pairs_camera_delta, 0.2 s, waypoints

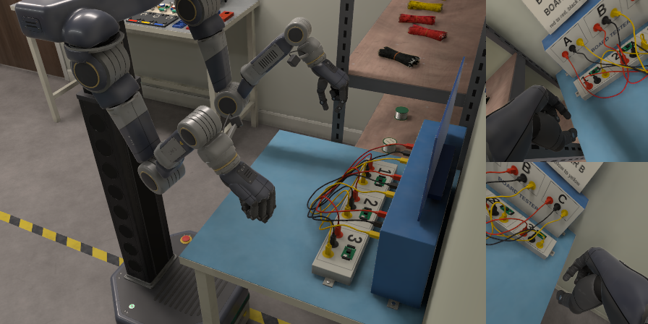R 31 116 1072, 5 80 59, 89 24 -39, 9, tips 15 30 124, 15 64 126, 7 44 74, -10 41 66, -21 39 60. L 256 -158 1424, 5 80 59, -89 -23 39, 8, tips 14 -30 124, 15 -63 125, 7 -44 74, -10 -40 66, -21 -39 60. Base. Camera 896, -5 -80 -59

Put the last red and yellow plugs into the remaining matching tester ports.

R: position x=+1 y=+0 z=+0 rotation rx=-0.1 ry=+0.0 rz=-0.1 grip=+1 thumb thumb_x=+0 thumb_y=+0 thumb_z=+0 index index_x=+0 index_y=+0 index_z=+0 middle middle_x=+0 middle_y=+0 middle_z=+0 ring ring_x=+0 ring_y=+0 ring_z=+0 little little_x=+0 little_y=+0 little_z=+0 | L: position x=+1 y=+0 z=+1 grip=-1 thumb thumb_x=+0 thumb_y=-1 thumb_z=+0 index index_x=+0 index_y=+0 index_z=+0 middle middle_x=+0 middle_y=+0 middle_z=+0 little little_x=+1 little_y=+0 little_z=+0 | base forward=+0 left=+0 turn_left=+0.0
